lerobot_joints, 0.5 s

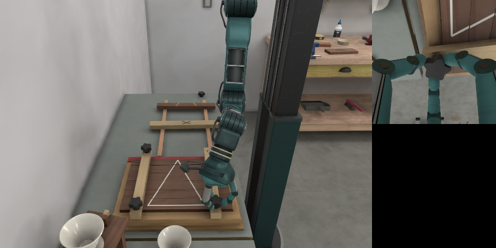R joints -80 16 95 -18 -75 -153, 191 439 109, -1 1 -100, -61 -79 0, 31, tips 0 -22 152, 22 13 152, -21 12 152. Torso joints 811. Base. Camera 286 1035 739, -1 -86 -52, -100 2 -1
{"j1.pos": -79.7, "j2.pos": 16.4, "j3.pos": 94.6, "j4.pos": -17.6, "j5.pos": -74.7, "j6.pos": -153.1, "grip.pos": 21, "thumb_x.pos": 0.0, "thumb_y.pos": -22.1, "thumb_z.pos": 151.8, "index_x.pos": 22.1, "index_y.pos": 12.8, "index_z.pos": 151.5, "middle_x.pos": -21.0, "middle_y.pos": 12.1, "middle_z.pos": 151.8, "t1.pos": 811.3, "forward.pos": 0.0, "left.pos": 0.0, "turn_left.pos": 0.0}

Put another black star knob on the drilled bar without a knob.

{"j1.pos": -84.6, "j2.pos": 24.0, "j3.pos": 82.9, "j4.pos": -40.4, "j5.pos": -96.9, "j6.pos": -107.0, "grip.pos": 11, "thumb_x.pos": 0.0, "thumb_y.pos": -9.9, "thumb_z.pos": 146.2, "index_x.pos": 3.7, "index_y.pos": 2.8, "index_z.pos": 142.5, "middle_x.pos": -2.0, "middle_y.pos": 4.1, "middle_z.pos": 142.8, "t1.pos": 811.3, "forward.pos": 0.1, "left.pos": 0.0, "turn_left.pos": 0.0}
